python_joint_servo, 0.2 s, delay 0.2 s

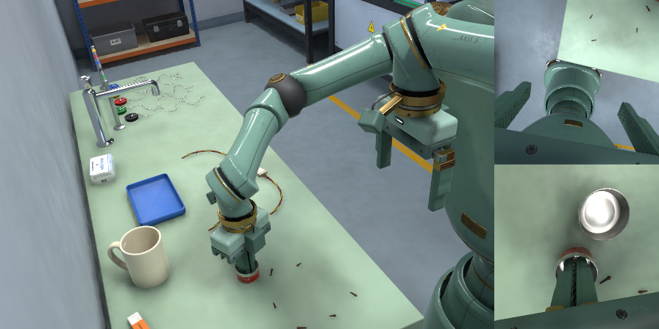R joints 81 24 -79 77 106 -106 149, 567 -133 815, 0 1 -100, -90 -45 0, 3. L joints 133 20 -96 119 148 -96 124, 347 34 1055, 0 0 -100, 0 -100 0, 110. Torso joints 261. Camera 732 483 1482, -25 -79 -55, -92 37 -11
right.servo_j([1.411, 0.424, -1.387, 1.352, 1.849, -1.854, 2.601])
right.gripper.move(0.003)
left.servo_j([2.322, 0.351, -1.684, 2.083, 2.586, -1.678, 2.166])
left.gripper.move(0.110)
torso.move(0.261)

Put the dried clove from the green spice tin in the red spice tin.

right.servo_j([1.412, 0.422, -1.387, 1.351, 1.851, -1.855, 2.602])
right.gripper.move(0.010)
